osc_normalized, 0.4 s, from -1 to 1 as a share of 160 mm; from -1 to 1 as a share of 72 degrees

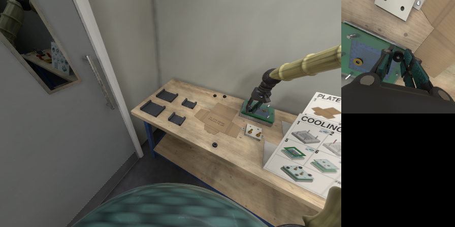R 728 -521 82, 1 1 -100, 37 93 1, 25. Base. Camera 132 2 596, 72 3 -70, 4 -100 0

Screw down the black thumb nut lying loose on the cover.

[-0.005, 0.000, 0.003, 0.000, -0.002, -0.712, 0.66, 0.000, 0.000, 0.000]
